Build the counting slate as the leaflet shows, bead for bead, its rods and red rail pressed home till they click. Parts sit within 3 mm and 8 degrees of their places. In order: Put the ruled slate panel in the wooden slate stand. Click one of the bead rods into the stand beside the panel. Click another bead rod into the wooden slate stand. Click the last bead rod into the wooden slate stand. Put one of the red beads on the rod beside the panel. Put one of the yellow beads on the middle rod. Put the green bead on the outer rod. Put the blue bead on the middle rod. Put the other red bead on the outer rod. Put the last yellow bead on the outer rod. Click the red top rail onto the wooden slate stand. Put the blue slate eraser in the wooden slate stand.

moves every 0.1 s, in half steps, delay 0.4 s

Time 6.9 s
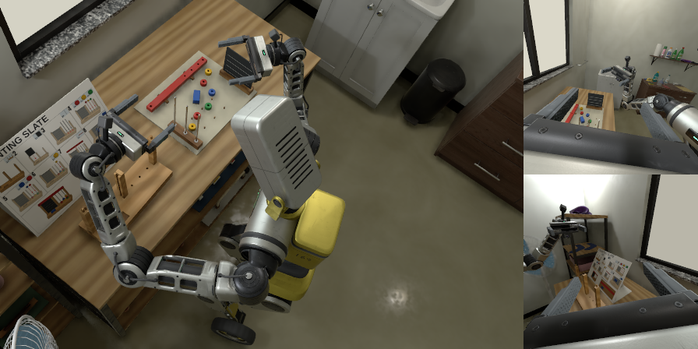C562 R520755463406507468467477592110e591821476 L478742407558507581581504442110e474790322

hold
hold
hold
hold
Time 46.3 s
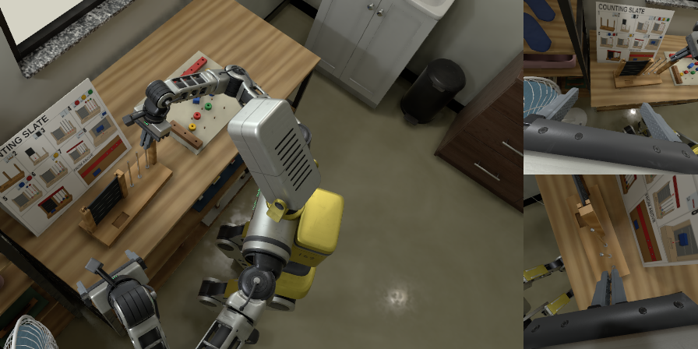C562 R468812422480595477423499564005e533787475 L460765314459577550577500563110e510776247

R500522500
R500520500
R500526500500500498500
R500534500
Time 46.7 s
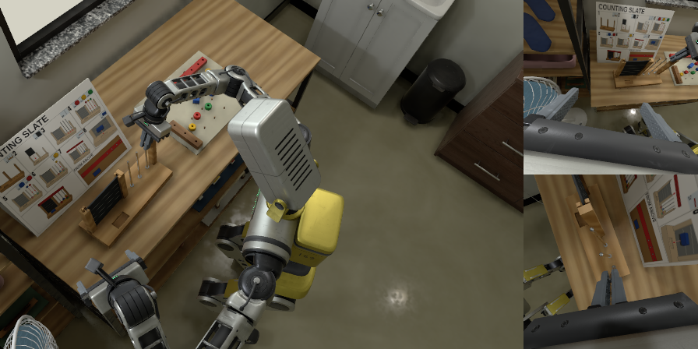C562 R468814422480595477423499564005e533787475 L460765314459577550577500563110e510776247

R500534500
hold
hold
R500518500
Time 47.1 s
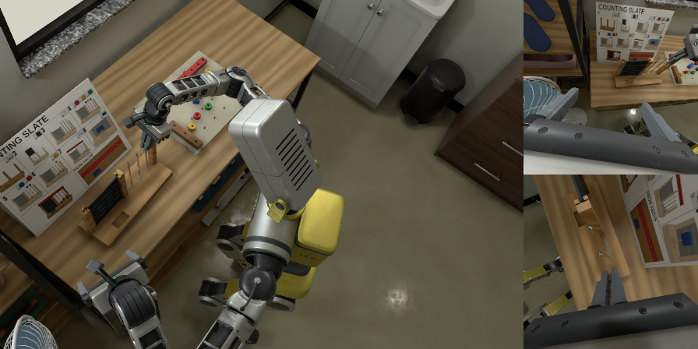C562 R468815422479595476423499564005e534788475 L460765314459577550577500563110e510776246

R500504500501500496515
R500500500
hold
hold
hold
